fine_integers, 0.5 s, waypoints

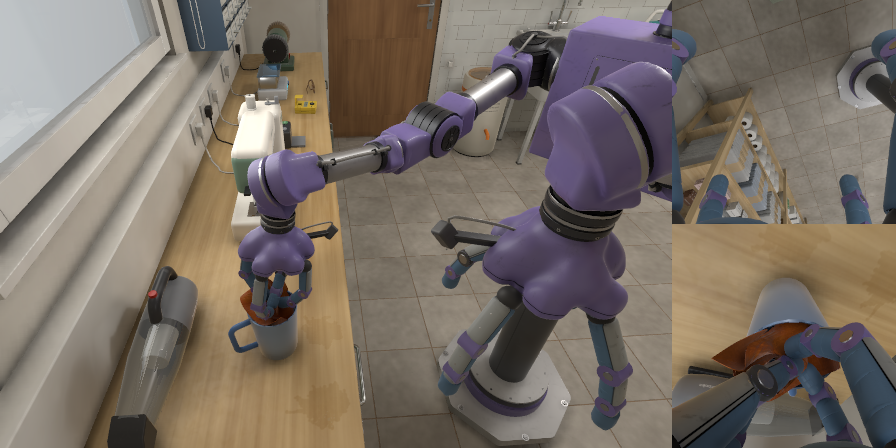R 843 -332 137, 16 -1 -99, 89 43 14, 0, tips 0 14 171, 15 0 172, 1 31 175, -16 -1 167. L 765 71 341, 0 0 -100, -24 -97 0, 195, tips 0 110 179, 110 0 179, 0 -110 179, -110 0 179. Camera 1115 112 748, -55 -54 -64, -70 71 -1
84284,-33169,13656,16070,25349,1146,0,0,1362,17129,1460,-28,17245,118,3099,17536,-1606,-53,16735,76540,7128,34051,31147,-3806,-36,19540,0,10978,17881,10987,-1,17877,1,-10986,17877,-10986,-2,17877

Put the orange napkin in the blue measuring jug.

84339,-33088,14802,16067,25347,1151,0,0,-538,17729,1559,-29,17245,18,1999,17236,-2407,47,17435,76539,7138,34056,31147,-3807,-39,19540,0,10979,17881,10987,-1,17877,1,-10987,17877,-10987,-2,17877
